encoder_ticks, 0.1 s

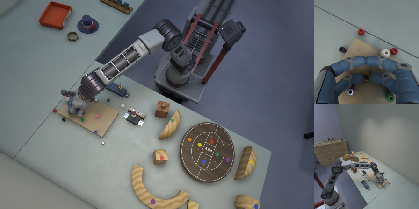R joints 24 25 79 -22 51 136, 899 -352 828, 27 -44 -86, -86 -51 -1, 0, tips 18 -7 131, 18 6 131, -18 14 131, -18 -14 131. Torso joints 54. Base. Camera 1119 85 1781, -41 -8 -91, -45 89 12
2322,2336,2949,1797,2633,3590,0,18,-7,131,18,6,131,-18,14,131,-18,-14,131,54,0,0,2048

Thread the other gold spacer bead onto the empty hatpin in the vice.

2322,2336,2950,1797,2633,3591,0,18,-6,129,18,1,129,-18,9,129,-18,-9,129,54,0,0,2048
